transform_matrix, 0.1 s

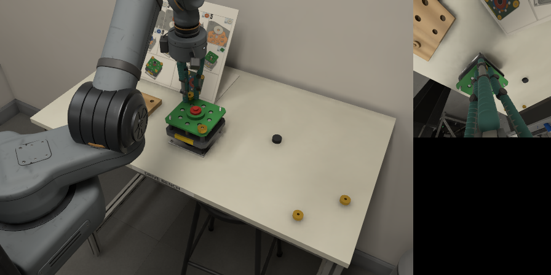R 604 21 109, 0 0 -100, 100 -6 0, 24. Base. Camera -147 -461 781, 63 36 -69, 49 -87 0
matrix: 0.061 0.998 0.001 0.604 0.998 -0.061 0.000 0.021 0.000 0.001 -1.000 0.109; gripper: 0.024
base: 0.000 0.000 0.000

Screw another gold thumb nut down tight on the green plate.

matrix: 0.537 0.843 0.001 0.605 0.843 -0.537 -0.001 0.020 0.000 0.002 -1.000 0.109; gripper: 0.018
